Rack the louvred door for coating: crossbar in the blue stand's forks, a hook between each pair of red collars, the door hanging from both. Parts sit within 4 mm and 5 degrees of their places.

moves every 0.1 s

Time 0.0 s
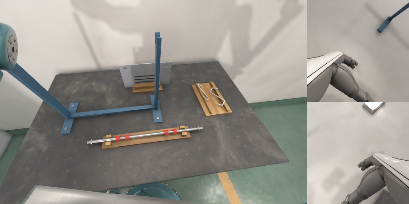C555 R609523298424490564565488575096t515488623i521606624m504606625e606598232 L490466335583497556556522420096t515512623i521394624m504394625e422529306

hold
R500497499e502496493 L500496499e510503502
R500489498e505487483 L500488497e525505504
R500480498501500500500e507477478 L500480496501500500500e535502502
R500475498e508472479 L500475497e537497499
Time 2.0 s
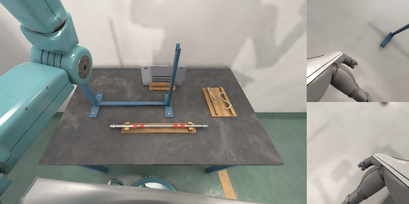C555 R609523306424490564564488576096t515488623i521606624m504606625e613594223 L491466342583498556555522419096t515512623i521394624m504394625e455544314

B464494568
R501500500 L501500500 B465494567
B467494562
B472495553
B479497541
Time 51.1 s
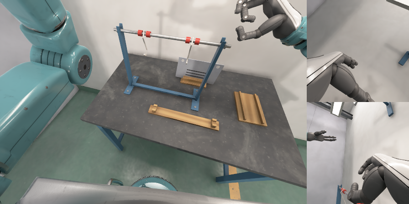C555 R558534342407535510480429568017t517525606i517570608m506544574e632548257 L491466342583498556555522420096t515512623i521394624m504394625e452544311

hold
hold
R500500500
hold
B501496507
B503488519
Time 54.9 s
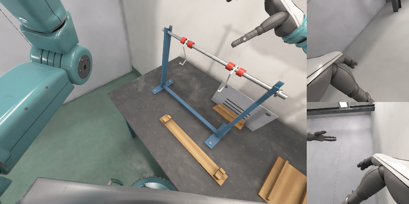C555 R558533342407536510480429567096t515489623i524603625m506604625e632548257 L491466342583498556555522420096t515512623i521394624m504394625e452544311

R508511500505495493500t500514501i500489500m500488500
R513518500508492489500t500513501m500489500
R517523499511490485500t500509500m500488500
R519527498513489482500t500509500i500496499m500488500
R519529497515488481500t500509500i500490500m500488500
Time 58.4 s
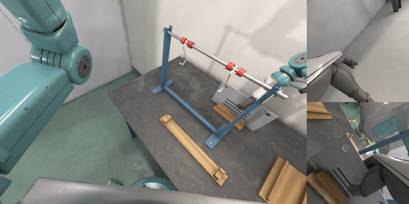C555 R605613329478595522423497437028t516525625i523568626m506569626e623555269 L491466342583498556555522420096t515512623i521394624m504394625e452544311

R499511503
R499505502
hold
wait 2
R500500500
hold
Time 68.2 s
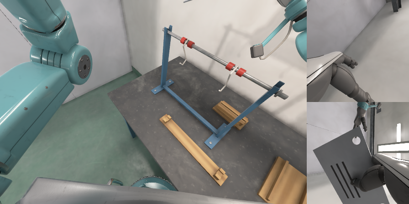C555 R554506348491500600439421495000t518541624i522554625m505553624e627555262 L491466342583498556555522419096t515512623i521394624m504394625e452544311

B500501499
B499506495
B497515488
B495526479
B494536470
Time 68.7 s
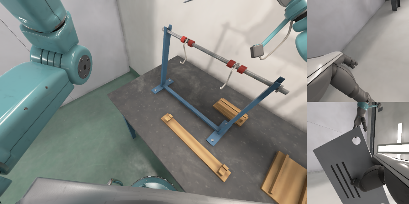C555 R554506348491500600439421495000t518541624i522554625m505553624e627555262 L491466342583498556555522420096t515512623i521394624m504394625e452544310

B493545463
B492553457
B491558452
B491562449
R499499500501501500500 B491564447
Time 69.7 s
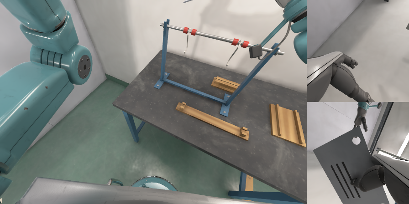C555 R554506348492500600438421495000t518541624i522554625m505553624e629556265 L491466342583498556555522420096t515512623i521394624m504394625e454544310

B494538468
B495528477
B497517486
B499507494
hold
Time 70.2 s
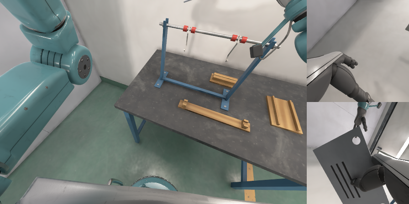C555 R554506348492500600438421495000t518541624i522554625m505553624e627556262 L491466342583498556555522419096t515512623i521394624m504394625e453544311

hold
hold
hold
hold
hold
R499500500497502501500
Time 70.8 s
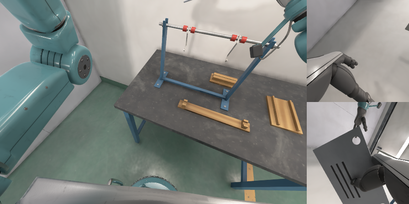C555 R554506348492500600438421495000t518541624i522554625m505553624e627556263 L491466342583498556555522419096t515512623i521394624m504394625e452544311

R498502501493505502500
R498504502488507504500
R498507502485509505500
R498509501483511505500
R498511500481511505500
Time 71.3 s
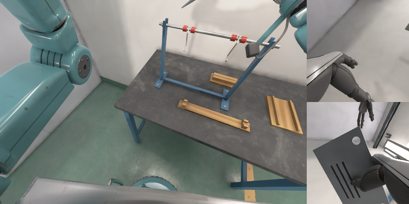C555 R554511349505523597445419522000t518541624i522554625m505553624e625549268 L491466342583498556555522420096t515512623i521394624m504394625e452544311

R499513498481510505500
R501515496482510505500
R503517494482510504500
R504519493482510504500
R504521491482509504500e493491509
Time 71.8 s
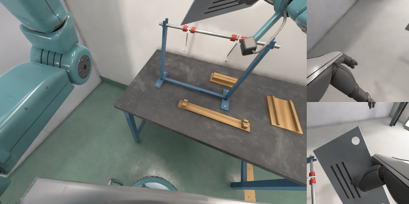C555 R556522346519556581459430558000t518541624i522554625m505553624e620544276 L491466342583498556555522420096t515512623i521394624m504394625e452544311

R505523490483509504500e495493507
R505527493484509504500e494499507
R504531498485510504500e491504509
R503533503486511503500e489506510
R502534507487511502500e487508511
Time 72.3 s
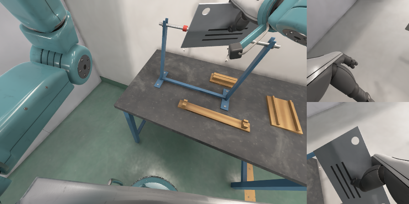C555 R559539344527578557476449582000t517541624i522554625m505553624e616545280 L491466342583498556555522420096t515512623i521394624m504394625e452544311

R500536511488511502500e485510512
R500537514488512501500e483511513
R499537516489512501500e482511512
R498537517490512501500e481511512
R498537518491512500500e480512511
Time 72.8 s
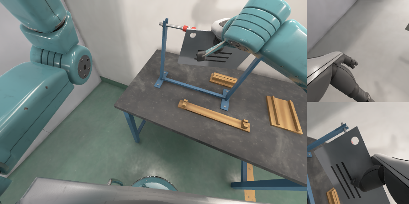C555 R559561351535588531497468595000t517542623i522554625m505553624e607551286 L491466342583498556555522420096t515512623i521394624m504394625e452544311

R498537520491512500500e478512511
R498537521491512500500e477511511
R498536521492511500500e475510511
R497533520493510500500e476508510
R497528518494509500500e477506508
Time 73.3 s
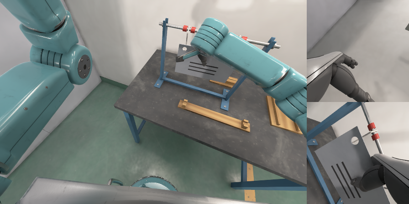C555 R558582361539592508517484597000t518542623i522554625m505553624e594557292 L491466342583498556555522420096t515512623i521394624m504394625e452543310

R498521514496507500500e481504506
R499514510498505500500e486502504
R499506505499502500500e493501503
Re498500501
hold
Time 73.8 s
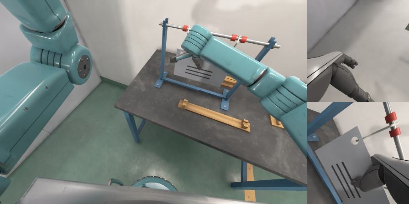C555 R558589365540592500525489596000t518542623i522554625m505553624e587558294 L491466342583498556555522420096t515512623i521394624m504394625e452543311

R499497499
hold
R500497502499500502500
R502496505498499503500
R503496507499499503500
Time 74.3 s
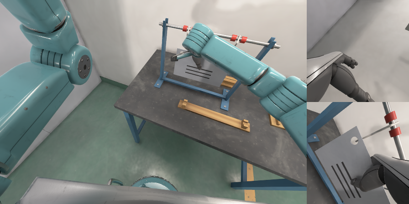C555 R558589366538593499525491596000t518542623i522554625m505553624e587558294 L491466342583498556555522419096t515512623i521394624m504394625e452544311

R503497508
R504498509
R504498510501499500500
R504498510
R503499509502500499500
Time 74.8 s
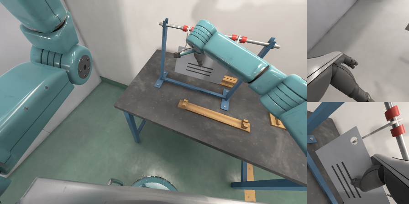C555 R560590371536593500524491597000t518542623i522554625m505553624e587557294 L491466342583498556555522419096t515512623i521394624m504394625e452544311

R502502507502500499500
R502505506502500499500
R503507505
R502506505
R501505504
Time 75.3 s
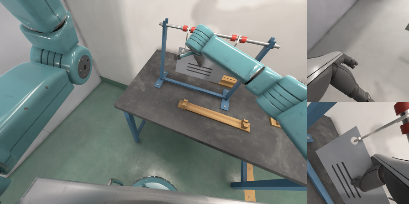C555 R562594375538593502524488596000t518542623i522554625m505553624e585558294 L491466342583498556555522419096t515512623i521394624m504394625e452544311

R500503502
R500501501
R500499500
hold
hold
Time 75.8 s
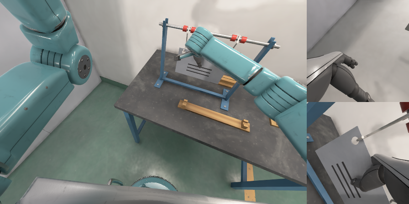C555 R562595376538593502524488596000t517542623i522554625m505553624e585559294 L491466342583498556555522419096t515512623i521394624m504394625e452544311

hold
hold
Rt501522489i498486494m500499500
R500500500t500511496i499493498
Rt500499500i501500500m500499500
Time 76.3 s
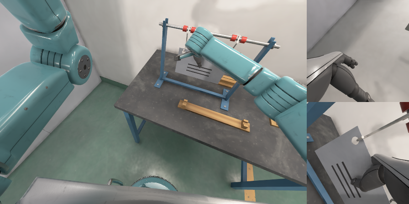C555 R562595376538593502524488596000t517542623i522555626m504554625e585559294 L491466342583498556555522419096t515512623i521394624m504394625e452544311

Ri500501500m500500499
Rt500498500i500501499m500501499
Rt500499500i499502500m500502500
Rt500497500i499503500m500503500
Rt499489500i500509500m500510501
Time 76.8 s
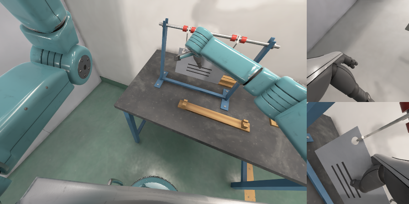C555 R562595376538593502524488596003t517539624i522558626m504556624e585559295 L491466342583498556555522419096t515512623i521394624m504394625e452544311

Rt498484501i501514500m501516501
Rt498485501i502513500
Rt499491500
Rm501503500
hold
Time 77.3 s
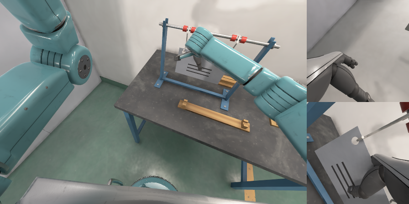C555 R562595376537593502524488596034t515522624i523572626m505571625e585559295 L491466342583498556555522419096t515512623i521394624m504394625e452544311

hold
hold
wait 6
R500499499501503500500
R499497498503507500500
R499495498507509501500
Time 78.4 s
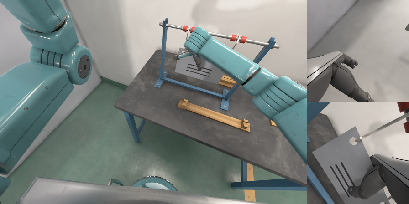C555 R562594376537593503530485594035t516522624i524572626m506572625e584559295 L491466342583498556555522420096t515512623i521394624m504394625e452544311

R499492498510510501500
R500489497512507500500e505500498
R500487497514503499500e511501496
R501487498515500499500e514504495
R500489498515499499500e513506494
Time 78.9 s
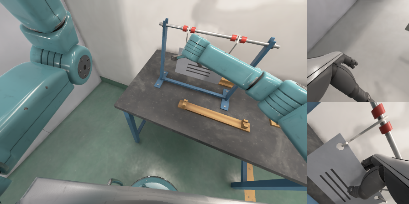C555 R562589375538590520537465586035t516522624i524572626m506572625e587560293 L491466342583498556555522419096t515512623i521394624m504394625e452544311

R500489498515498498500e512505493
R500489497515498498500e512505493
R499490497515497498500e511505493
R499490497515497497500e510505493
R499490494515497497500e510505493
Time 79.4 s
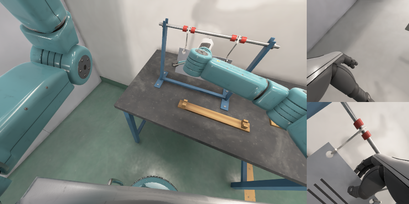C555 R562582375540579546532441574035t516522624i524572626m506572625e594563289 L491466342583498556555522419096t515512623i521394624m504394625e452544311

R497492492515497498500
R494491485514496499500
R490490475513494501500
R495492464508494503500e521505485
R504496457502494504500e529501480
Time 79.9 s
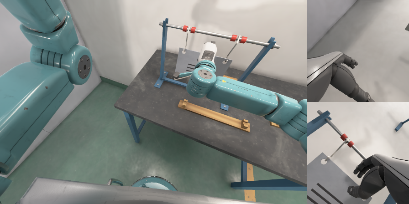C555 R559577362533566567526425561035t516522624i524572626m506572625e601567284 L491466342583498556555522419096t515512623i521394624m504394625e452544311

R519501456497495504500e536498473
R533504459494498503500e540495468
R536503460494502502500e535493469
R528501459494504501500e525494474
R519500464495505500500e516496482
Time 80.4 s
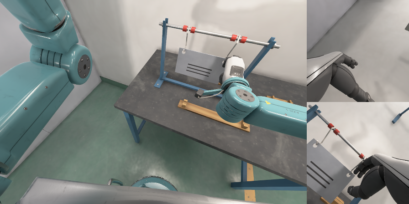C555 R573577339529573562530432567035t516522624i524572626m506572625e620564268 L491466342583498556555522419096t515512623i521394624m504394625e452544311

R512500473496504500500
R507500484497503500500
hold
R501500499
hold
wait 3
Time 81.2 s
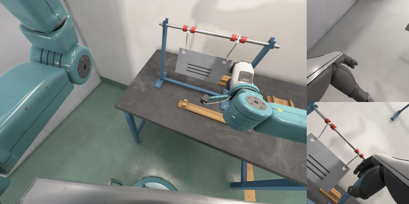C555 R576577333531575559532434568035t516522624i524572626m506572625e622564265 L491466342583498556555522420096t515512623i521394624m504394625e452543311

R500500501
hold
hold
hold
hold
hold
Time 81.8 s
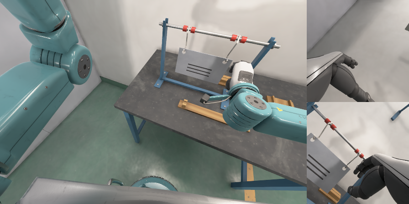C555 R576577334531575559532434568035t516522624i524572626m506572625e622564265 L491466342583498556555522420096t515512623i521394624m504394625e452543311

hold
hold
hold
hold
hold
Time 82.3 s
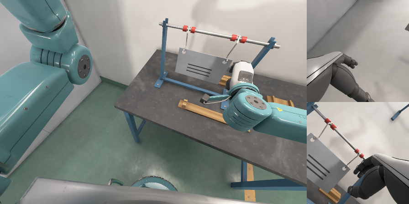C555 R576577334531575559532434568035t516522624i524572626m506572625e622564265 L491466342583498556555522419096t515512623i521394624m504394625e452543311

done
